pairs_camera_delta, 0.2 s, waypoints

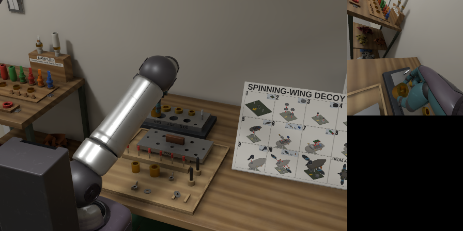R -68 -33 1761, 1 87 49, -32 -46 83, 20, tips 15 21 124, 16 68 126, 6 45 63, -10 42 57, -22 42 51. Base. Camera 943, -1 -87 -49

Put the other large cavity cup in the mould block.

position x=+17 y=-4 z=+42 rotation rx=+0.6 ry=-1.0 rz=-0.6 grip=-15 thumb thumb_x=+2 thumb_y=+22 thumb_z=-6 index index_x=+2 index_y=-21 index_z=-7 middle middle_x=+0 middle_y=+0 middle_z=+0 ring ring_x=-1 ring_y=+1 ring_z=-1 little little_x=+1 little_y=-1 little_z=+0 | base forward=+0 left=+0 turn_left=+0.0
